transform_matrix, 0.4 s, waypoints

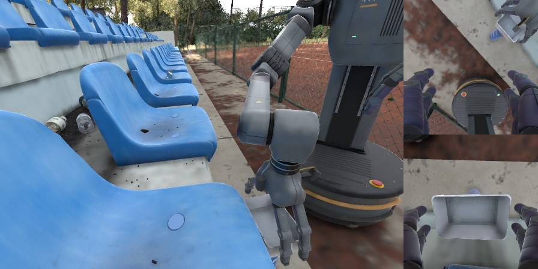R 733 -107 415, -4 -6 -100, 66 75 -7, 151, tips 22 -98 169, 22 98 169, -22 98 169, -22 -99 169. L 536 108 686, 0 0 -100, 0 -100 0, 151, tips 22 88 176, 22 -88 176, -22 -88 176, -22 88 176. Camera 1094 -30 843, -69 -56 -46, -61 79 -5
right matrix: -0.754 0.656 -0.043 0.733 0.657 0.752 -0.055 -0.107 -0.004 -0.070 -0.998 0.415; gripper: 0.151; thumb: 0.022 -0.098 0.169; index: 0.022 0.098 0.169; middle: -0.022 0.098 0.169; ring: -0.022 -0.099 0.169
left matrix: 1.000 0.000 -0.001 0.536 0.000 -1.000 0.000 0.108 -0.001 0.000 -1.000 0.686; gripper: 0.151; thumb: 0.022 0.088 0.176; index: 0.022 -0.088 0.176; middle: -0.022 -0.088 0.176; ring: -0.022 0.088 0.176

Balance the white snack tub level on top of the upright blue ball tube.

right matrix: -0.754 0.655 -0.048 0.733 0.656 0.753 -0.049 -0.108 0.003 -0.068 -0.998 0.492; thumb: 0.022 -0.099 0.169; index: 0.022 0.099 0.169; middle: -0.022 0.099 0.169; ring: -0.022 -0.098 0.169
left matrix: 1.000 0.000 0.000 0.536 0.000 -1.000 0.000 0.108 0.000 0.000 -1.000 0.687
